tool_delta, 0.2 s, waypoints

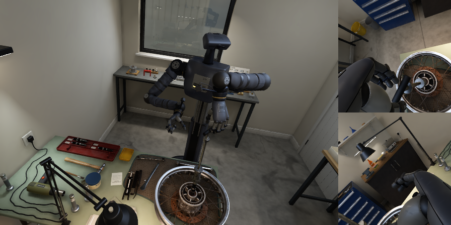R 132 714 921, 38 26 -89, -92 0 -39, 75, tips 15 2 124, 24 92 126, 6 92 125, -10 41 65, -22 39 59. L 246 511 710, -10 94 32, -27 -34 90, 35, tips 15 -22 125, 20 -72 126, 4 -72 125, -12 -72 121, -28 -74 109. Base. Camera 1157, 6 54 84, 99 -11 0

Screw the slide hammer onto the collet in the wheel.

R500500501500499500499t500500500i500500500m500500500r500500499l501500499 L500497509500510473501t500500500i500500500m500500500r500500500l500500500 B500500500
